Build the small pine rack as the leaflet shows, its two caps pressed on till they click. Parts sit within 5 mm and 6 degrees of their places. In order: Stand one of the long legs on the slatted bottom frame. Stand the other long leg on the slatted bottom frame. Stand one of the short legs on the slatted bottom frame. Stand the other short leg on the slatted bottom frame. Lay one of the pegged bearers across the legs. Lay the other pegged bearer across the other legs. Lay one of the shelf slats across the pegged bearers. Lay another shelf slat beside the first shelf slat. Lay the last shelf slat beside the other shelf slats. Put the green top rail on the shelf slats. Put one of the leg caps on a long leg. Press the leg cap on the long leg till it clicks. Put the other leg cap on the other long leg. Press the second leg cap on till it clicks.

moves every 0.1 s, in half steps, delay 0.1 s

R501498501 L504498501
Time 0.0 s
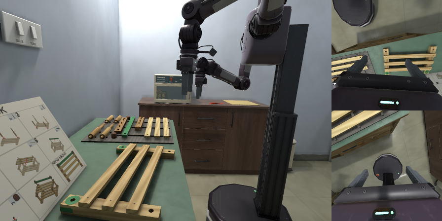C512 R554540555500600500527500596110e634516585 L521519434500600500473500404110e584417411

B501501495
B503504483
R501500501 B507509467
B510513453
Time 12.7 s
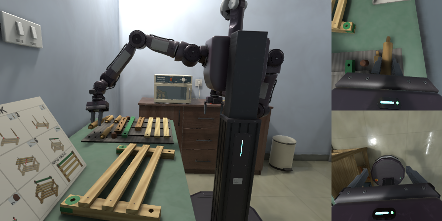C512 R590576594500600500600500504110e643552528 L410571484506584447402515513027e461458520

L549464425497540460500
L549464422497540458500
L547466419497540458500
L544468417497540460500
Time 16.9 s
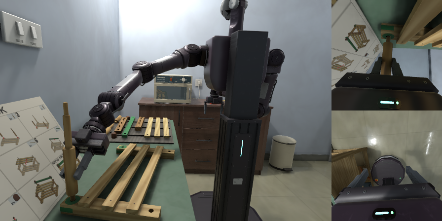C512 R590575594500600500600500504110e643552528 L441566354488553416599500486027e472501479

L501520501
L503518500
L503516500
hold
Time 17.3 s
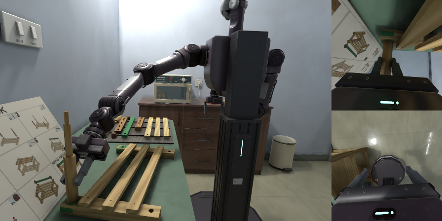C512 R590575594500600500600500504110e643552528 L441571354488552416599500486026e474503478

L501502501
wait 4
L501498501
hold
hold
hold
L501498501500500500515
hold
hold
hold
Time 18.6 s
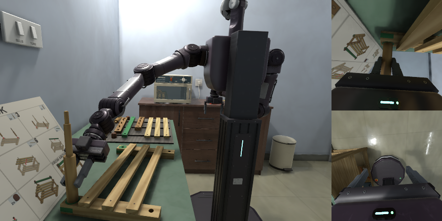C512 R590575594500600500600500504110e643552528 L441572355488552416599500486026e474504478

hold
hold
L503496503
L503492506
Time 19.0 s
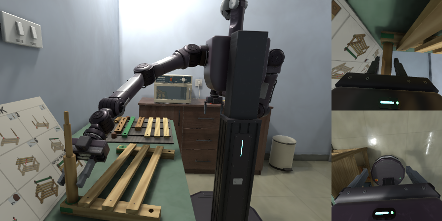C512 R590575594500600500600500504110e643552528 L441572355488553416599500486041e474504478

L503488514
L506480523
L506474531
L506470540
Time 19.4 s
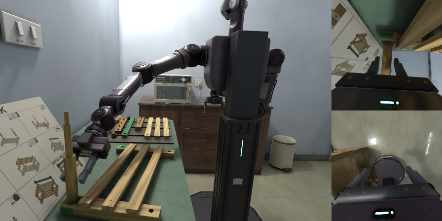C512 R590575594500600500600500504110e643552528 L441570358488553416599500486041e471501482

L503470548
L501474558503498500500
L497478571506498500500
L492484585508498500500
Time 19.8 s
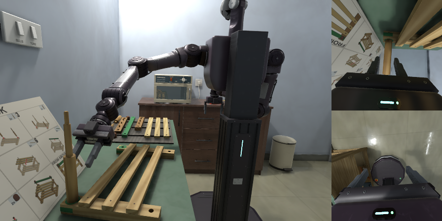C512 R590576594500600500600500504110e643552528 L441564366488553416599500486041e463494494

L486488599510496499500
L483490610511494497500
L480494616513494499500
L482496617511496500500
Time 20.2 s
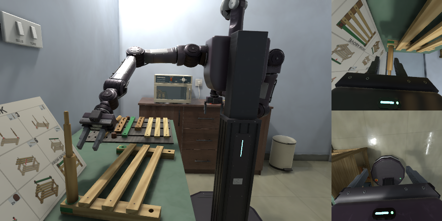C512 R590576594500600500600500504110e643552528 L438561390491559420599500489041e459480508

L482498617511496500500
L480500619513496499500
L480500619513494499500
L480502619513494499500
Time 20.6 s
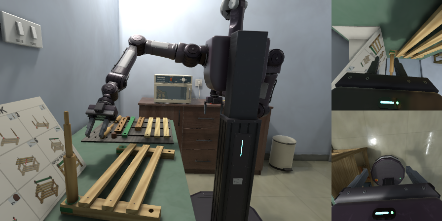C512 R590576594500600500600500504110e643552528 L434560416493566425600501491041e460463520

L479504617511496500500
L479504617511496500500
L480504619513496499500
L480506619513496499500
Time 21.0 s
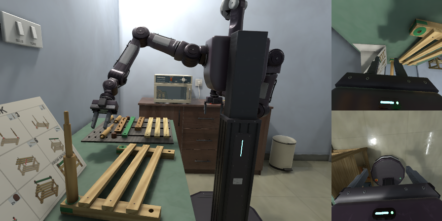C512 R590576594500600500600500504110e643552528 L430561439495572430600501494041e464452528

L482506617511496500500
L480508616511496500500
L479508617513496499500
L479510617513496499500
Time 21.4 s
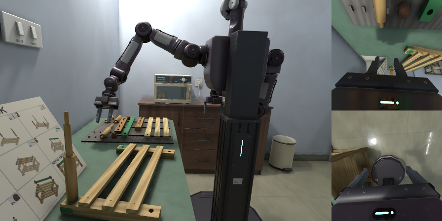C512 R590576594500600500600500504110e643552528 L424562469498578438600501498041e467445533

L483510610511496500500
L486510599510496499500
L487508581508496500500
L492506562508498500500
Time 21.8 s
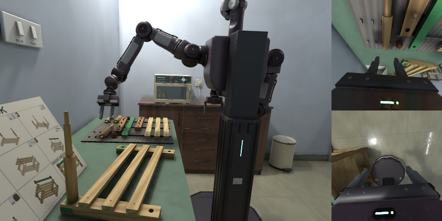C512 R590576594500600500600500504110e643552528 L420565494500583445600500501041e468445535

L494504540
L499500516
hold
hold
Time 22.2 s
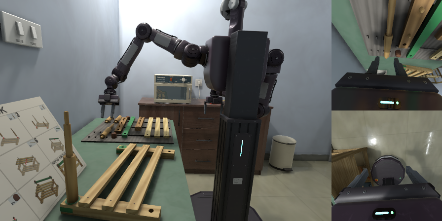C512 R590576594500600500600500504110e643552528 L418566504501585447600500502041e468446536

hold
hold
L501498496
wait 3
L503506494
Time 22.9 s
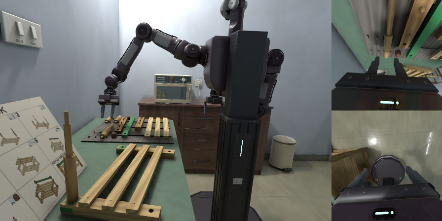C512 R590576594500600500600500504110e643552528 L418566503501585448600500502041e468446536

L503518489
L503534480500498500500
L503548475
L504556470
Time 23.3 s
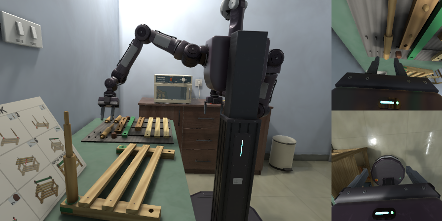C512 R590576594500600500600500504110e643552528 L418570501501585448600500502041e466449535

L503556472
L503548475
L503538480
L503526486
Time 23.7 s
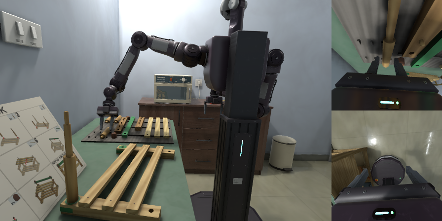C512 R590576594500600500600500504110e643552528 L419582496502585447600500503041e462459531

L501516490
L503508494
hold
hold
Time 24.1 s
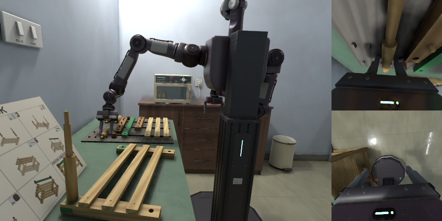C512 R590576594500600500600500504110e643552528 L419587494502585447600500503041e461463529

hold
L501496499500500500460
hold
L501498499
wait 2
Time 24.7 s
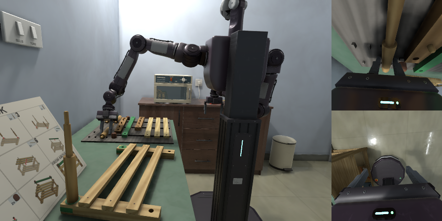C512 R590576594500600500600500504110e643552528 L419587494502585447600500503028e461463529

hold
L503494497
L503488497
L501478499
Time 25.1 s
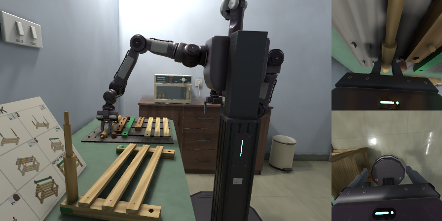C512 R590576594500600500600500504110e643552528 L419586493502585447600500503027e461463530

L503468500
L503460497501498501500
L504452493501494507500
L507450490501486513500
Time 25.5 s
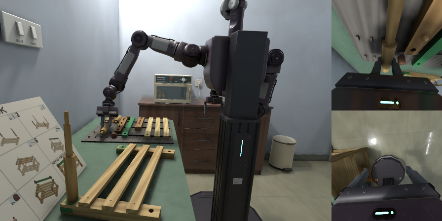C512 R590576594500600500600500504110e643552528 L419579493501585448600501504027e463457531

L511454486500480520500
L514458477501472527500
L518462470503466534500
L521464467503462540500
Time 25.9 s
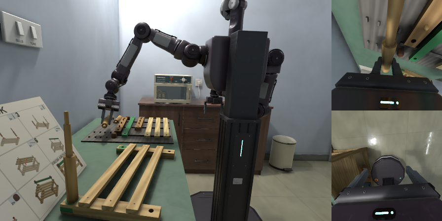C512 R590576594500600500600500504110e643552528 L421570490495586448596518521027e466447531

L521464467501460541500
L521464467501458541500
L523466466501458541500
L523468463501460541500
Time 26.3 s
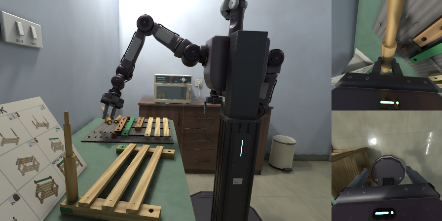C512 R590576594500600500600500504110e643552528 L425563484486584447578542546027e470438527

L523468463501460541500
L524470465501458541500
L524470465503458542500
L524472462503460542500
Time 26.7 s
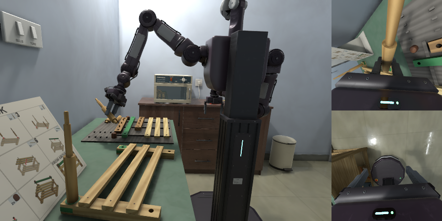C512 R590576594500600500600500504110e643552528 L430557476478579442544561566027e474432524

L525476463501460541500
L525478463501458541500
L525480463501458541500
L527484462501460541500
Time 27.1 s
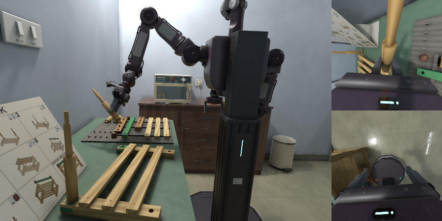C512 R590576594500600500600500504110e643552528 L435551467473571435495567574027e475430522

L527486462503460542500
L527490462504458541500
L527492462503458540500
L527496465501458541500
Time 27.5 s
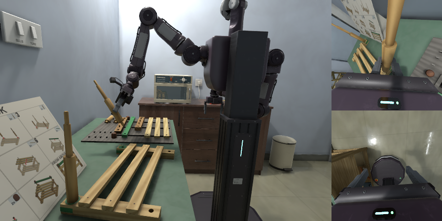C512 R590576594500600500600500504110e643552528 L441548459473564428453556568027e474431519

L527500465501460541500
L527504465501460541500
L530508465503458542500
L528512466501458541500
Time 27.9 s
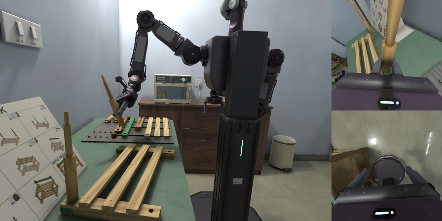C512 R590576594500600500600500504110e643552528 L446549452478557421420535548027e471435516

L525518469501460541500
L523524472501466535500
L520530475501472530500
L517534483501478521500
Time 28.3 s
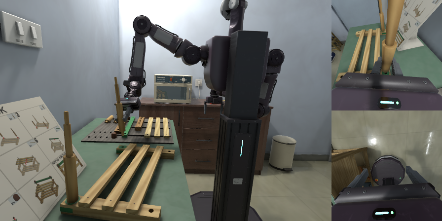C512 R590576594500600500600500504110e643552528 L451554445485553416403509523027e467443514

L510534490501486513500
L506530494501494507500
L503524497
L501514499
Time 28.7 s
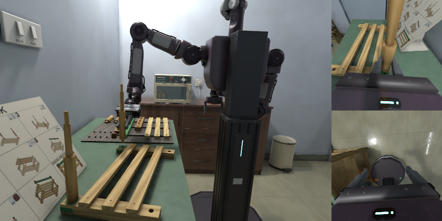C512 R590576594500600500600500504110e643552528 L453561444488552415401500514027e463451513

L503506500
hold
hold
hold
L503502497
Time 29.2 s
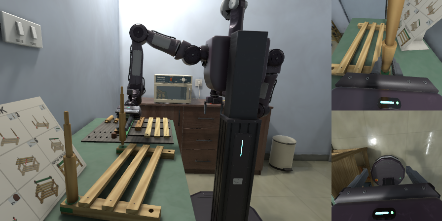C512 R590576594500600500600500504110e643552528 L453563444488552416401500514027e462453513

L503506497
L501508499
L501510499
L501512499
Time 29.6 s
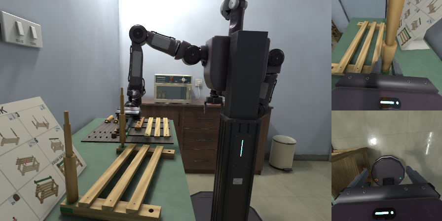C512 R590576594500600500600500504110e643552528 L453564444488552416401500514027e462454513

L501514499
L503518500
L504520499
L503518497
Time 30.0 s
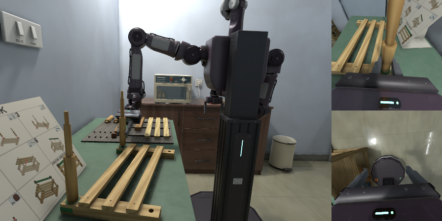C512 R590576594500600500600500504110e643552528 L453568444488552416401500514027e461458513

L503516497
L501508499
hold
hold
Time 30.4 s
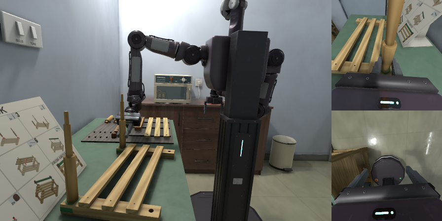C512 R590576594500600500600500504110e643552528 L453571444488552415401500514027e460461512

L501502499503500500514
hold
hold
L503502500500500500500
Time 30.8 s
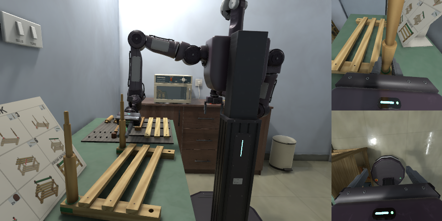C512 R590576594500600500600500504110e643552528 L453571444488553416401500514033e460461512

hold
hold
L501496501
L501492504
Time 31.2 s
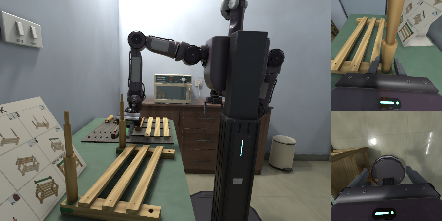C512 R590576594500600500600500504110e643552528 L453571444488552416401500514041e460461512

L504486513
L506480523
L506474531
L506472537500502500500
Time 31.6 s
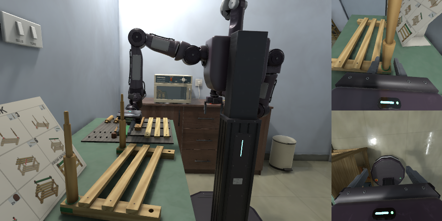C512 R590576594500600500600500504110e643552528 L454568447488552416401500514041e461458512

L501472538500508497500
L494474542500514497500
L484480547500524494500
L475484551500536492500
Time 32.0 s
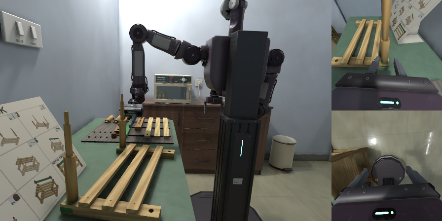C512 R590576594500600500600500504110e643552528 L453562458482553417403502522041e462452512

L469488557499546490500
L462492564499552487500
L459494566499554487500
L458496568499556487500
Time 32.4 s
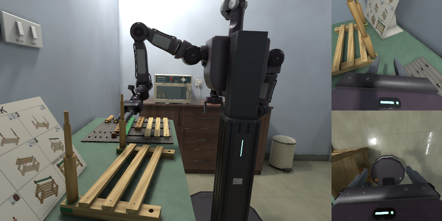C512 R590576594500600500600500504110e643552528 L445560471459555427417510555041e464449513

L458496571499558487500
L458496574501556487500
L459498575501556487500
L462500575500556486500
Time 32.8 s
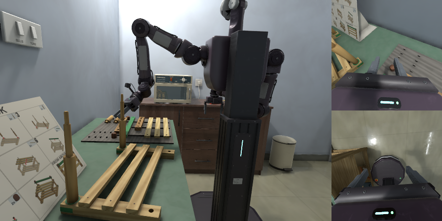C512 R590576594500600500600500504110e643552528 L435559487438560450449518584041e466444515

L462502575500556486500
L463502576500558486500
L465502578501558487500
L465500578501556487500
